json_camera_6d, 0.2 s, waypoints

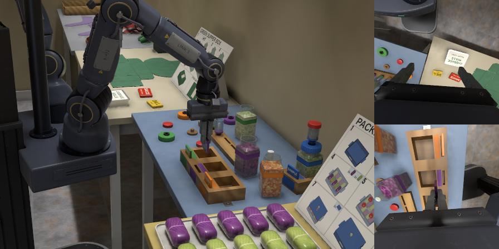R 55 44 1488, -3 92 39, -96 9 -28, 5. L -286 -322 1924, -4 92 39, -51 -35 79, 110. Base. Camera 742, 3 -92 -39
{"right": {"position": [0.055, 0.044, 1.488], "rotation": [0.291, 0.381, -0.877, -0.956, 0.085, -0.280], "gripper": 0.005}, "left": {"position": [-0.286, -0.322, 1.924], "rotation": [-0.861, 0.167, -0.481, -0.508, -0.350, 0.787], "gripper": 0.110}, "base": [0.000, 0.000, 0.000]}

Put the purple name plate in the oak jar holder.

{"right": {"position": [0.033, 0.091, 1.485], "rotation": [0.291, 0.380, -0.878, -0.956, 0.083, -0.281], "gripper": 0.000}, "left": {"position": [-0.286, -0.322, 1.924], "rotation": [-0.861, 0.169, -0.480, -0.508, -0.350, 0.787], "gripper": 0.110}, "base": [0.000, 0.000, 0.001]}
